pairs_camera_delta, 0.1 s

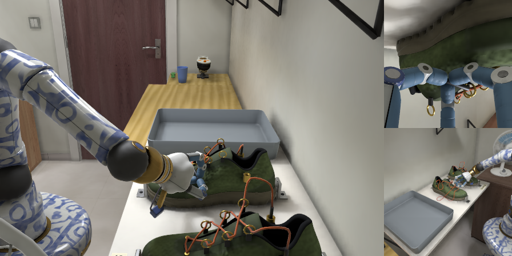R 20 125 799, 54 26 80, -47 -69 55, 4, tips 0 -10 132, 9 5 132, -9 5 133. Base. Camera 1567, 1 -93 -37

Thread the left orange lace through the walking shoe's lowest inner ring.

position x=+2 y=+7 z=-8 rotation rx=-0.8 ry=+2.2 rz=+4.1 grip=-4 thumb thumb_x=+0 thumb_y=+5 thumb_z=-3 index index_x=-6 index_y=-3 index_z=-4 middle middle_x=+7 middle_y=-4 middle_z=-5 | base forward=+0 left=+0 turn_left=+0.0
